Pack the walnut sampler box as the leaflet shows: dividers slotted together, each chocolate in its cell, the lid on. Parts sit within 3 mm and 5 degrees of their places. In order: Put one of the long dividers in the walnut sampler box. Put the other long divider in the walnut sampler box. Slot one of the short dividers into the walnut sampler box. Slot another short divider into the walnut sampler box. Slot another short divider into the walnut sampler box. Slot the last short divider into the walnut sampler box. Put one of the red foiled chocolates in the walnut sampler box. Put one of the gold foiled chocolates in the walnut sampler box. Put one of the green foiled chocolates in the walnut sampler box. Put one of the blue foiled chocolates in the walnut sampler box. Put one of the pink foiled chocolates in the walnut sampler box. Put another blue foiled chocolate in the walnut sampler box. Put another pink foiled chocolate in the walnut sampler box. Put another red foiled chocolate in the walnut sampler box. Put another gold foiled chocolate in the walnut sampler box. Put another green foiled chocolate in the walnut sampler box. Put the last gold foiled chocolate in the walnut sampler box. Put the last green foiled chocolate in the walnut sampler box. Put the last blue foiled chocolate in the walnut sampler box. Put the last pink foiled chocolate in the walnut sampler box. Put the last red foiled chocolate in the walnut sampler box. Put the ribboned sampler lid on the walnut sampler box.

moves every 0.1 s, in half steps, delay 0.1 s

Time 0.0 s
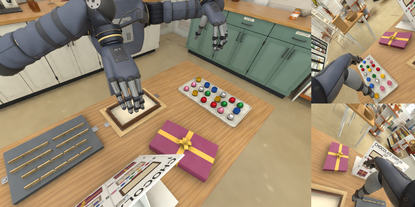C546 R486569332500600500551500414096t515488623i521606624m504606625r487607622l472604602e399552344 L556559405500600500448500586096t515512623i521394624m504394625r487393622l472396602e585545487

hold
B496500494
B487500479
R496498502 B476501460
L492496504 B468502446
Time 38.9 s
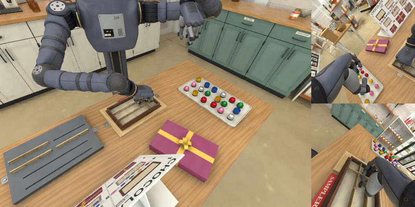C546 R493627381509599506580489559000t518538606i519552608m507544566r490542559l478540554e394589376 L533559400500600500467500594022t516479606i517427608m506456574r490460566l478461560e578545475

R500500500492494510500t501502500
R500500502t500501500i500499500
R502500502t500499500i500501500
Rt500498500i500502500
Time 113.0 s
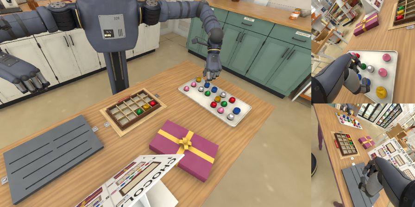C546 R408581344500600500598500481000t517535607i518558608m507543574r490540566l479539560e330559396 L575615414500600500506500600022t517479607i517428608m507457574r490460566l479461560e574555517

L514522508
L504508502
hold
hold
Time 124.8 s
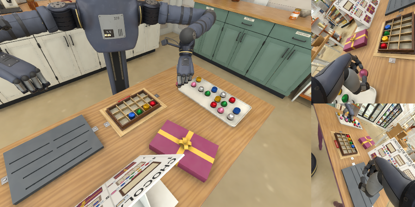C546 R408581344500600500598500481000t517535607i518558608m507543574r490540566l479539560e330559396 L532609394501600500507500600014t518474606i518435608m507456568r490458560l478459555e579561486

L411500433e473516380
L411500433e463512382
L409500433
L409500433
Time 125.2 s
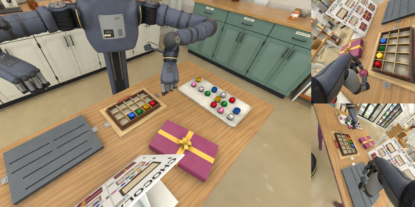C546 R408581344500600500598500481000t517535607i518558608m507543574r490540566l479539560e330559396 L513610380501600500507499600013t518474606i517435608m507457568r490458560l478459555e574564460

L411500433
L411500433
L411498433e431500415
L411500433e425498421
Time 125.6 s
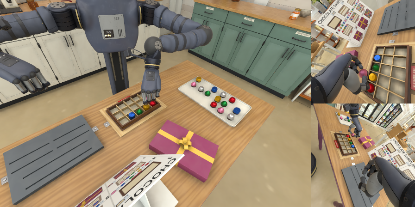C546 R408581344500600500598500481000t517535607i518558608m507543574r490540566l479539560e330559396 L494610365501600501507499600013t518474606i517435608m507457568r490458560l478459555e561567438

L415510437t500498500i501504499e423504431
L424524443i501504498e426514443
L446532458498500502500i501505498m500500499e448516464
L470534476r500500499l500500499
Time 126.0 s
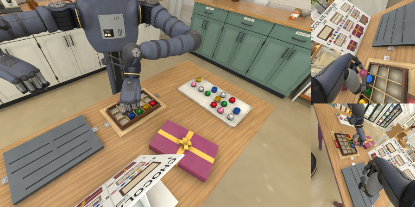C546 R408581344500600500598500481000t517535607i518558608m507543574r490540566l479539560e330559396 L476612351501600501507499600013t518474607i518435608m507457568r490458560l478459555e544567422

L490522492
Li500503499
Ll501501500
Lm500500501r500500501l501501501
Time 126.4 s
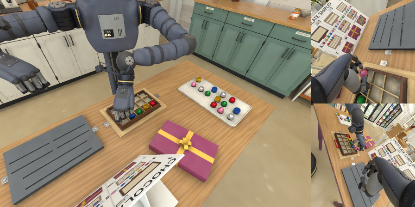C546 R408581344500600500598500481000t517535607i518558608m507543574r490540566l479539560e330559396 L472616348500600500507500600013t518474608i518435608m507457567r490458559l478459554e540570420

L500500500
hold
hold
L500516502
L502530502
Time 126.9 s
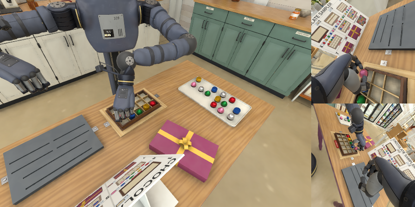C546 R408581344500600500598500481000t517535607i518558608m507543574r490540566l479539560e330559396 L472616348500600500507500600013t518474607i517435608m507457568r490459560l479460555e540570420

L502534500
L502528500t499499499
L500520502t500500499i500501500
Lt500501500i500499500
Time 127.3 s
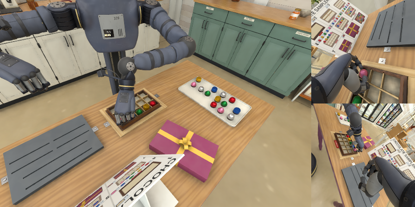C546 R408581344500600500598500481000t517535607i518558608m507543574r490540566l479539560e330559396 L472623348500600500507500600013t518474607i517435608m507457568r490459560l479460555e540573421

L500500500500498500500t500502500i500498500
Lt500504501i500496500
Lt499503500i499494500m500500502r500500502l500500502
Lt499502499i499496499m500500504r500502503l500501502
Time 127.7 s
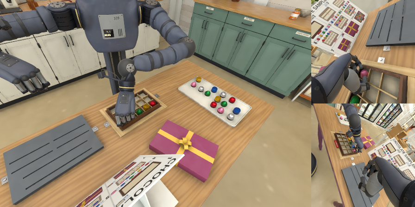C546 R408581344500600500598500481000t517535607i518558608m507543574r490540566l479539560e330559396 L472624349500600500506500600016t518476607i517433608m507457568r490459560l479460555e540574421

Lt499500499m500500505r500501504l500501503
Lr500501503
Lm500500502l500500502
Lr500500502
